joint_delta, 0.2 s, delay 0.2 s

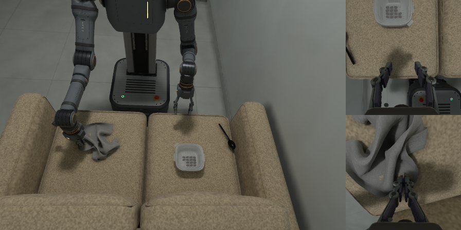R joints 34 4 62 3 -96 -69, 587 -248 31, 0 0 -100, 92 -39 0, 3. L joints -7 13 128 12 -98 8, 443 245 119, 37 0 -93, 0 -100 0, 58. Torso joints 399. Camera 1029 100 1033, -52 9 -85, 2 100 9

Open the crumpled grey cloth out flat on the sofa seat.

R401575700553402654502
